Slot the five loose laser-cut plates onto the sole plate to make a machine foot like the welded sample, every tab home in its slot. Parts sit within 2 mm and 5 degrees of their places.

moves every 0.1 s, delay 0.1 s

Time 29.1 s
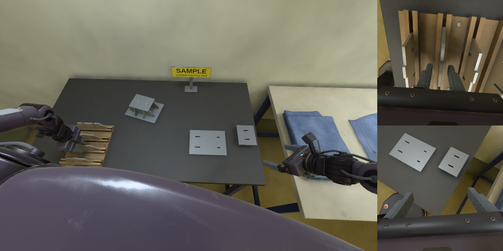C560 R586654306468582548584500555110e629564207 L371689326500600500503500600027e380563276

hold
hold
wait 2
L500498498
L500492498
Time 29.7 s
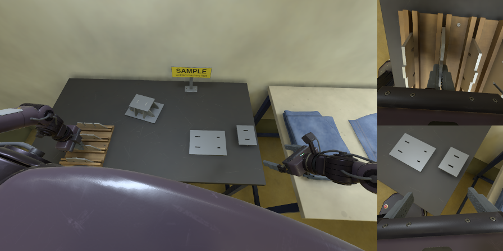C560 R586654306468582548584500555110e629564207 L371689326500600500503500600005e380563276

L500484499
L500479499
L501476498
L501473498
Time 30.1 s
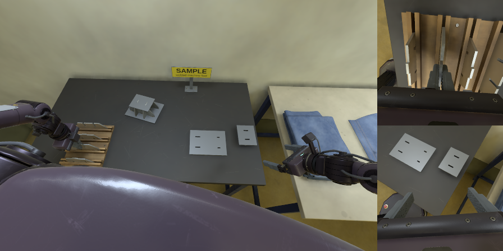C560 R586654306468582548584500555110e630564207 L371683326500600500503500600005e379555276

L500472499
L500476499
L501483499
L500490498
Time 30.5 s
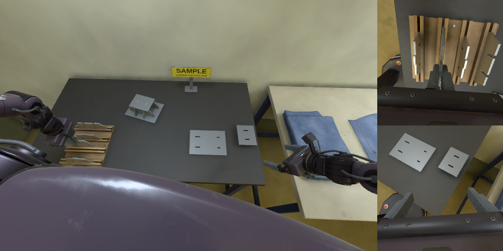C560 R586654306468582548584500555110e629564207 L371673326500600500503500600005e379544277

hold
hold
L501498499
L502496499
